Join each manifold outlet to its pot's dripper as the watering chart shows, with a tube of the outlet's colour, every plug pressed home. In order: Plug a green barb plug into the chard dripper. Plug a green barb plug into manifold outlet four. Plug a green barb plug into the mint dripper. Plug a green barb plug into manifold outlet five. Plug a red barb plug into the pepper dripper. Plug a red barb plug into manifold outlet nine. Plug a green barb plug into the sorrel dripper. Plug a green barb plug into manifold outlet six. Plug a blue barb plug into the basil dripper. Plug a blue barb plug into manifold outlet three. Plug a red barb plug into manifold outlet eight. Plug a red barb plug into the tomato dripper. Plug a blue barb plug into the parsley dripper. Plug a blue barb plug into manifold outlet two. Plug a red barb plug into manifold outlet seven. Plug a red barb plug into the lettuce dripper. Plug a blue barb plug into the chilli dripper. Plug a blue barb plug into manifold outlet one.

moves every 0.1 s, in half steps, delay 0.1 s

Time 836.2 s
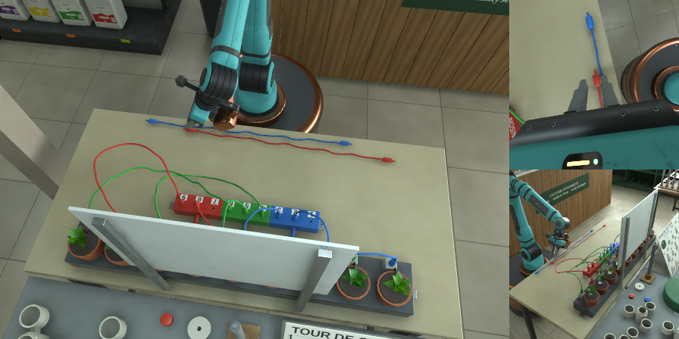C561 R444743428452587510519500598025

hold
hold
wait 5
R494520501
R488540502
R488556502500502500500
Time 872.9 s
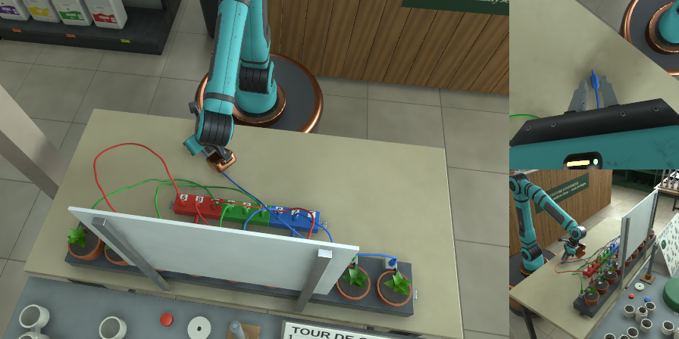C561 R450752413466587537573500568024

R501510501
R501504501500502500475
hold
R501500501500500500500
hold
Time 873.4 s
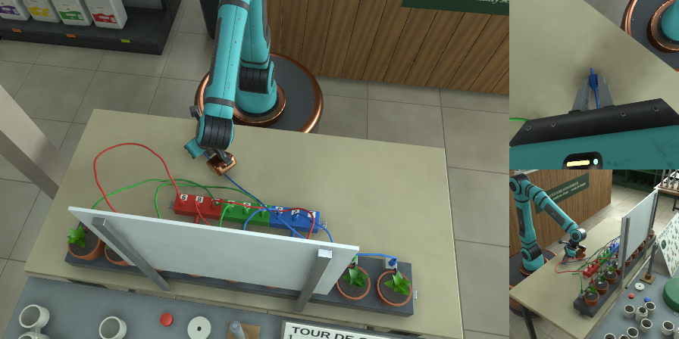C561 R450754413466587537574500568015

hold
hold
R507464507499502499500
R516428512496504496500
R546394527488508489500
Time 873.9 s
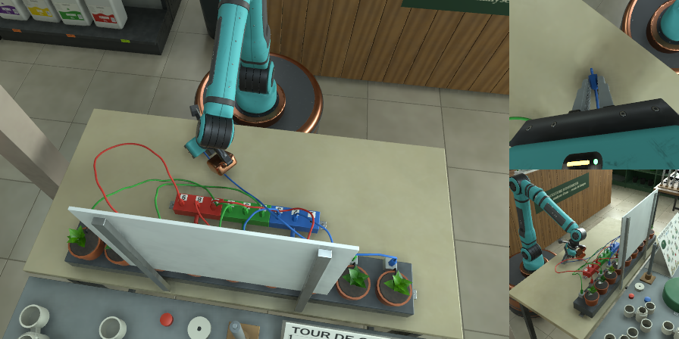C561 R451749413467587536574500567014

R578386533479514484500
R614398513472518478500
R638416484465524473500
R651436450458526469500
R656446432452530467500
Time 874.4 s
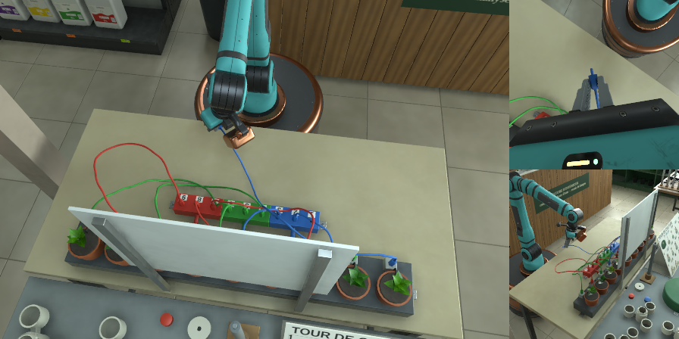C561 R475729413485597520582501557014

R656450425446532465500
R656452423441534466500
R656452424437534470500
R657452425434534472500
R656454425432534476500
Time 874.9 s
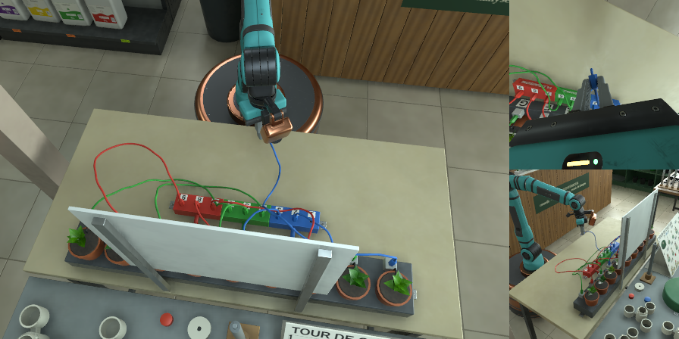C561 R509719396507597478594501534014

R650456420432534477500
R628464401434534484500
R600472376435532486500
R560484352439528491500
R524496344442524493500
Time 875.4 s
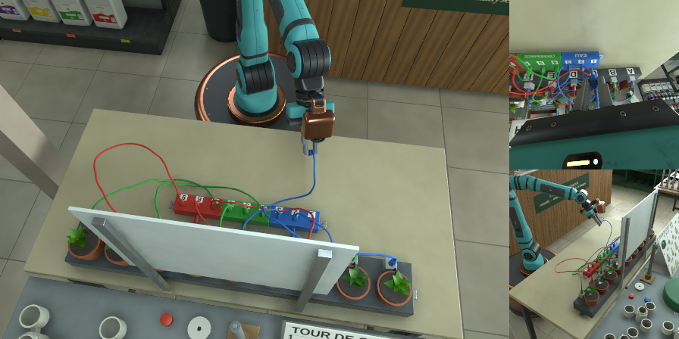C561 R534711373505575434600501508014

R500512357452520496500
R490528379460518498500
R490546410470514499500
R493562438478510500500
R497580464484506501500
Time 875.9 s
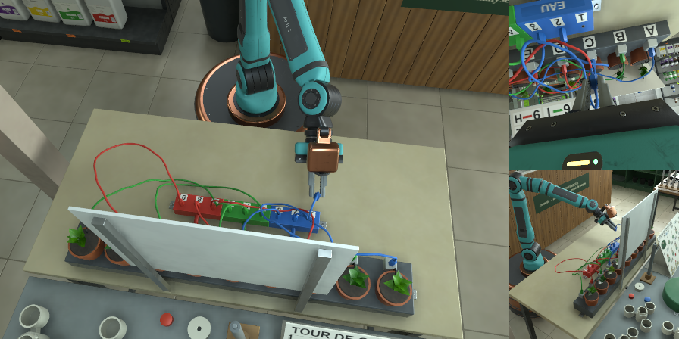C561 R533718348496554416600500495014

R497594484490504502500
R498590496
R498578502
R498552504
R500528504
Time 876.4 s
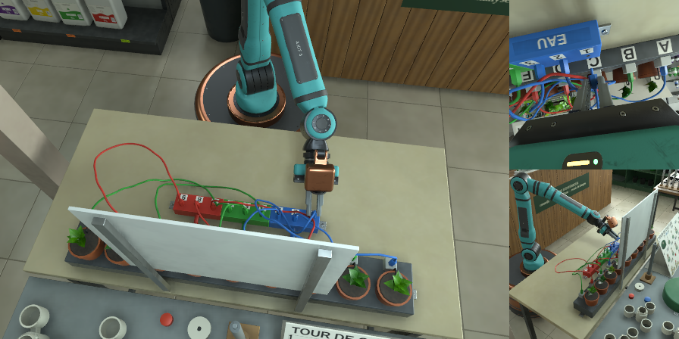C561 R533737346494550414600500494014

hold
hold
hold
hold
hold
hold
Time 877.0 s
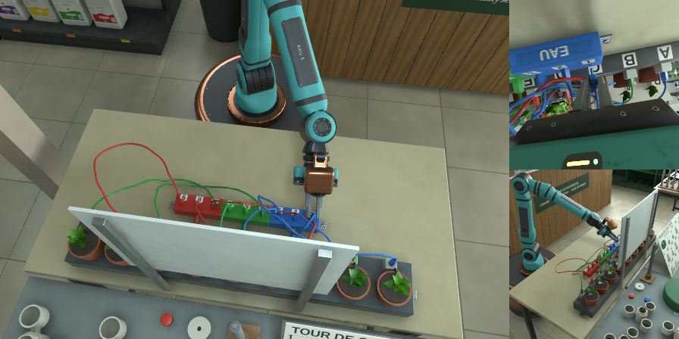C561 R533738346494550414600500494014

hold
R496496502
hold
hold
hold
hold
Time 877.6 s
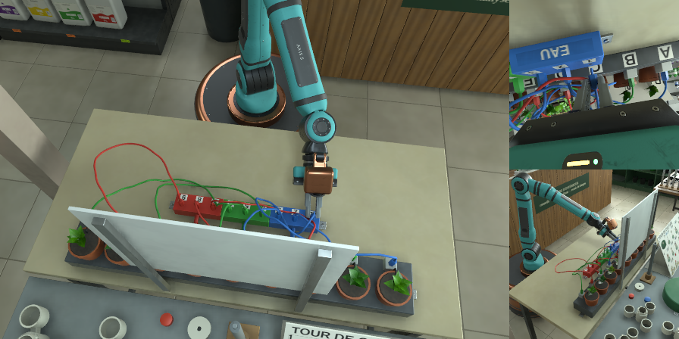C561 R533738346494550414600500494014

hold
R498498502
R498502500
R500508500
R500510500
R500512502
R498510502
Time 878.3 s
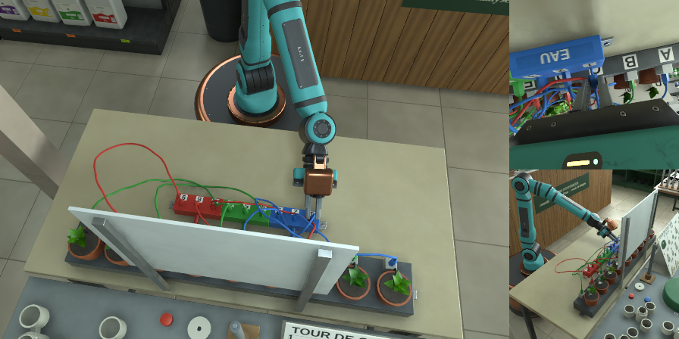C561 R533740346494550414600500494014

R498512502
R500514502
R500516502
R500518502
R500518502
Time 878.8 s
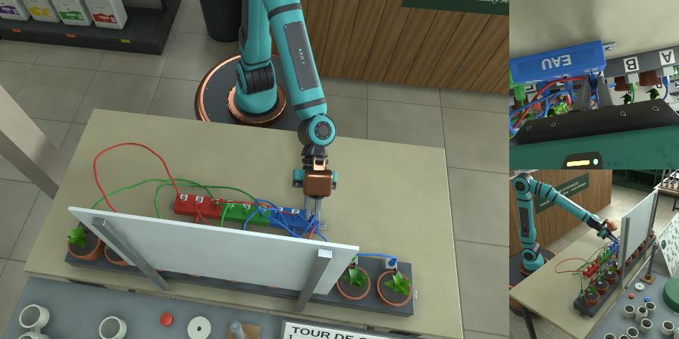C561 R533742346494549413600501493014

R500522502
R500524502
R500524502
hold
R500514502
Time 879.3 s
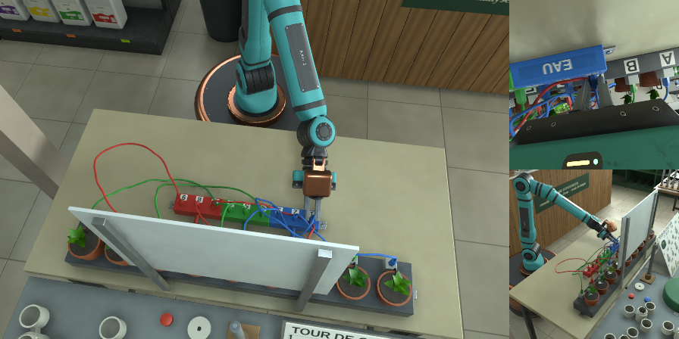C561 R533743346494548412600500493014

R500508502
R500504502
R500500502
hold
R500500502502500498500
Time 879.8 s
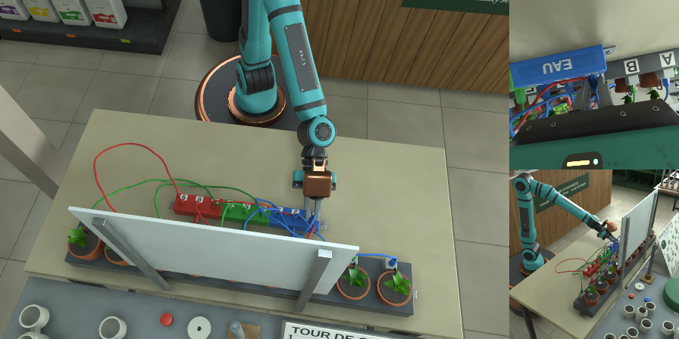C561 R533743346494550413600501493014

hold
hold
hold
R500500502500500500510
hold
hold
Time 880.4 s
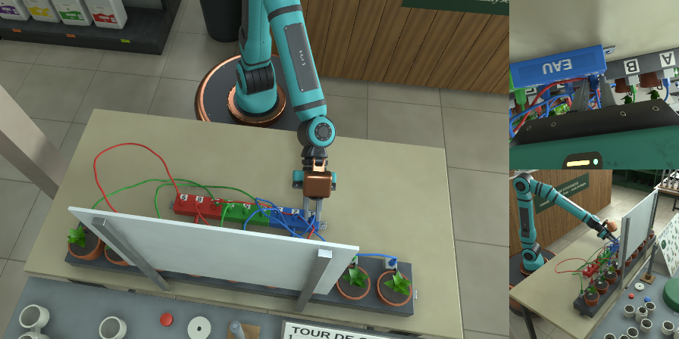C561 R533743346494549413600500493025

hold
R499490508
R500468524
R501438538
R501404538
R500380530502500500500
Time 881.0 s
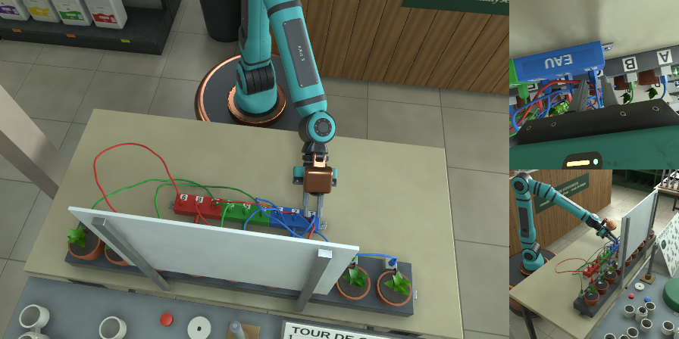C561 R533737350494550413600500493024

R502366532504502500500
R506368552506502500500
R510392589506502498500
R509422626506502500500
R503448648506504500500
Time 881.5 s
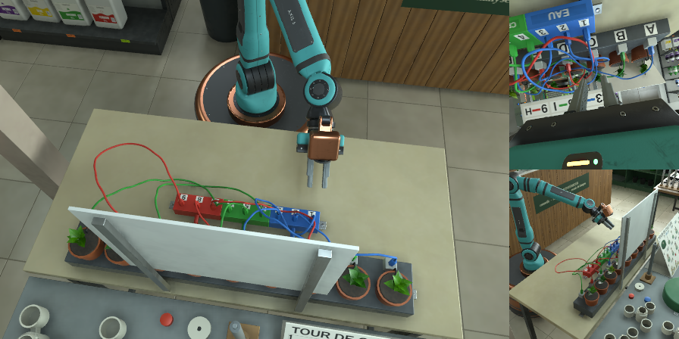C561 R535711362493552415600500492024

R490460655508504499500
R469462649510504499500
R445454642510504499500
R424444630510506499500
R412440622508506499500
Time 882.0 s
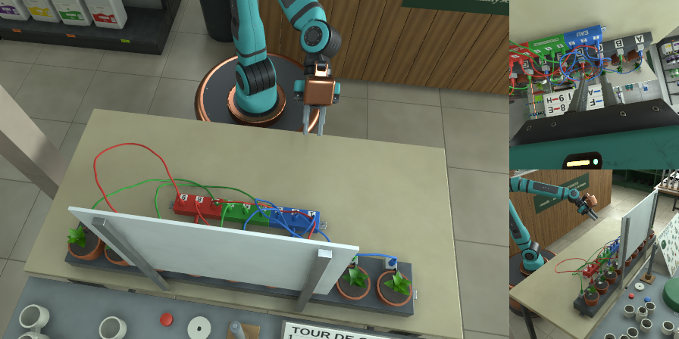C561 R529701394491557418599500489024

R408438613508504499500
R412442603506504499500
R426448588
R444462566504504499500
R467476539
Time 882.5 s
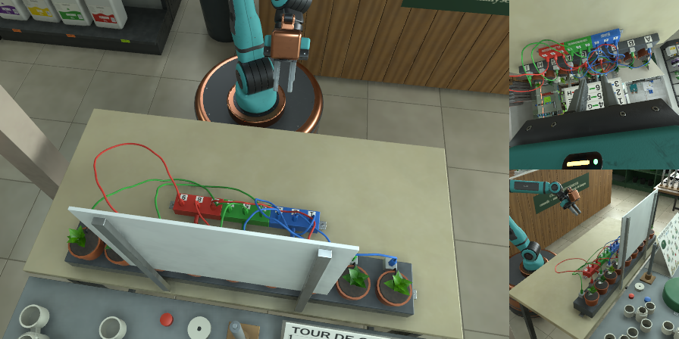C561 R511689417490561421599500487024

R484490518
R495496505
hold
hold
hold
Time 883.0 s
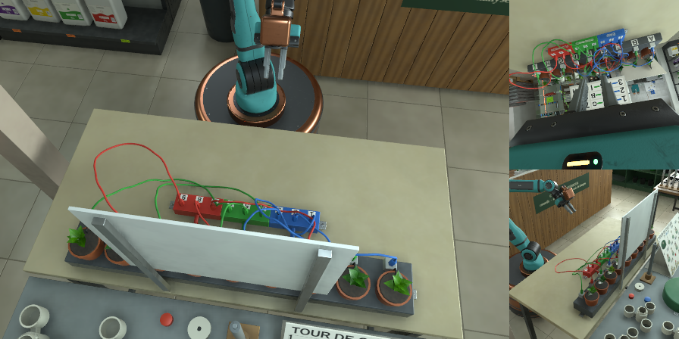C561 R508687420489562422599500486024

hold
hold
hold
R502500500
hold
hold
R502500502
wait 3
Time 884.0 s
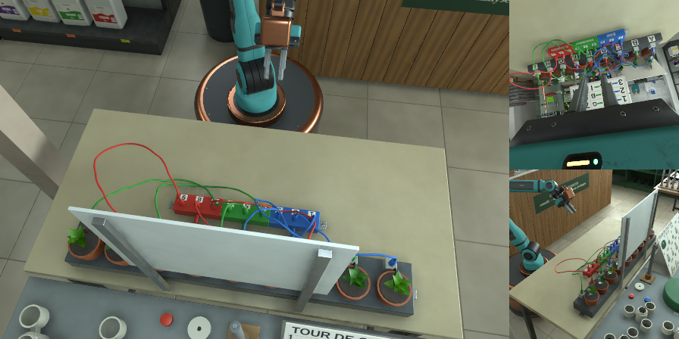C561 R508687420489562422599500486024

hold
hold
hold
hold
hold
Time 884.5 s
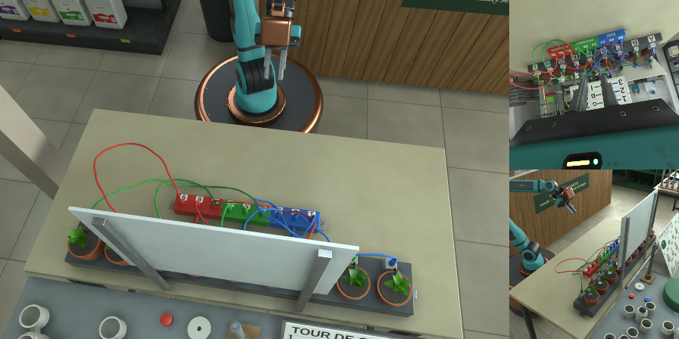C561 R508687420489562422599500486024

hold
hold
hold
hold
hold
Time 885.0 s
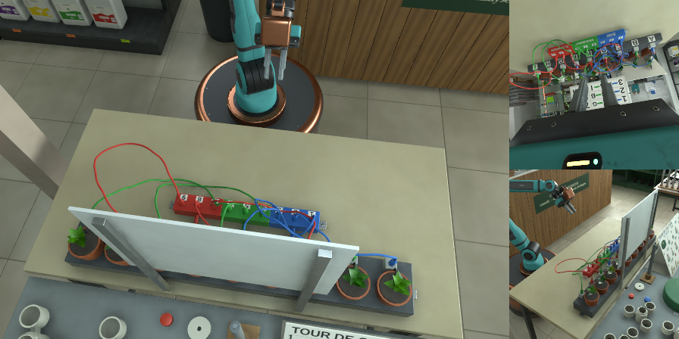C561 R508687420489562422599500486024

done
